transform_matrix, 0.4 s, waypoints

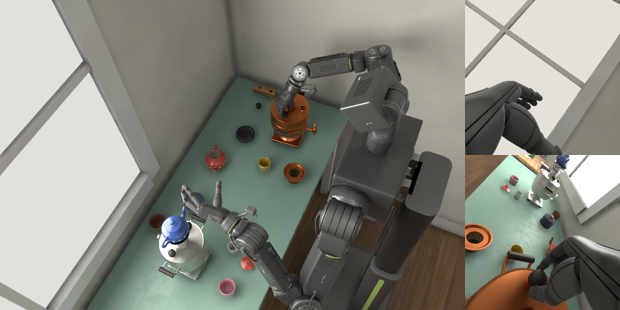R 462 -332 232, -1 1 -100, 44 90 0, 12, tips 11 21 105, 15 54 106, 5 38 58, -8 35 52, -18 33 46. L 454 277 639, 68 -73 2, -70 -65 -30, 81, tips 13 10 103, 18 -89 104, 3 -90 105, -11 -90 102, -24 -88 86. Base. Camera 15 737 1748, 31 -44 -84, -89 -45 -9
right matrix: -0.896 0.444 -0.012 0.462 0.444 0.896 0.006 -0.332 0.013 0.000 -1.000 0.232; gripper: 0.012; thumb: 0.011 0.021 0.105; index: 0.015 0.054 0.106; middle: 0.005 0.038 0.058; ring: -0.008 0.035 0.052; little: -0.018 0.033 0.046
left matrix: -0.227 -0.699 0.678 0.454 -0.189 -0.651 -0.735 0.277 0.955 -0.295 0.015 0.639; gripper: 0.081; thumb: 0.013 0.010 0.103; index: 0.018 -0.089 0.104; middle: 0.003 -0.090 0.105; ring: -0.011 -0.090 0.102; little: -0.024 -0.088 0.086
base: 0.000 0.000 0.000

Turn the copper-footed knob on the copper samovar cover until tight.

right matrix: -0.896 0.444 -0.012 0.461 0.444 0.896 0.004 -0.332 0.012 -0.001 -1.000 0.232; gripper: 0.020; thumb: 0.009 0.017 0.104; index: 0.015 0.059 0.105; middle: 0.005 0.038 0.057; ring: -0.008 0.035 0.053
left matrix: -0.227 -0.699 0.678 0.453 -0.190 -0.651 -0.735 0.277 0.955 -0.296 0.016 0.640
